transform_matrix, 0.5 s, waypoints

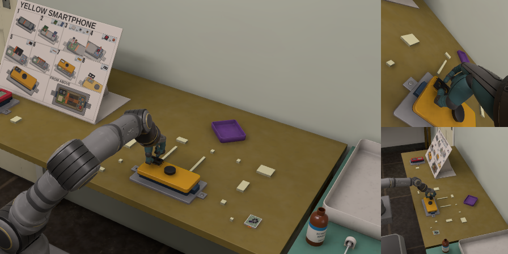R 503 -96 44, 0 0 -100, 100 -4 0, 11, tips 14 23 91, 15 54 92, 5 37 53. Base. Camera -620 -791 991, 75 39 -53, 49 -87 6
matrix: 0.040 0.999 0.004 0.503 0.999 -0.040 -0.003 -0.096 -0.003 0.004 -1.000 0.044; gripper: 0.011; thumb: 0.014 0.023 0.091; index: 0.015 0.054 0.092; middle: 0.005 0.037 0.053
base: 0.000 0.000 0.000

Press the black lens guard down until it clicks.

matrix: 0.022 1.000 0.001 0.503 1.000 -0.022 0.005 -0.096 0.005 0.001 -1.000 0.036; gripper: 0.000; thumb: 0.015 0.026 0.089; index: 0.016 0.049 0.090; middle: 0.005 0.038 0.053
base: -0.001 0.000 0.000
